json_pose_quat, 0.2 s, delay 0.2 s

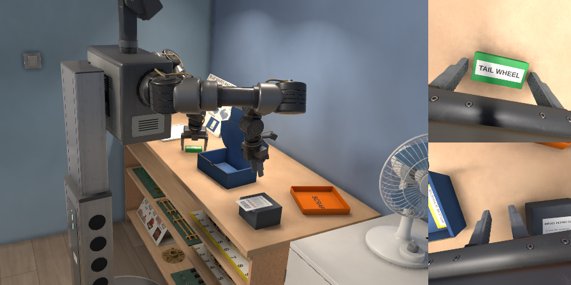R 482 -238 931, 26 0 -97, 1 -100 0, 30. L 517 314 819, 12 23 -97, 88 -48 -1, 103. Base. Camera -500 -1391 1629, 52 77 -36, 84 -53 6
{"right": {"position": [0.482, -0.238, 0.931], "rotation": [0.001, -0.991, -0.003, -0.131], "gripper": 0.030}, "left": {"position": [0.517, 0.314, 0.819], "rotation": [0.069, -0.853, -0.505, -0.111], "gripper": 0.103}, "base": [0.000, 0.000, 0.000]}

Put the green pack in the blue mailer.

{"right": {"position": [0.482, -0.237, 0.931]}, "left": {"position": [0.517, 0.314, 0.816], "rotation": [0.068, -0.853, -0.505, -0.111]}}
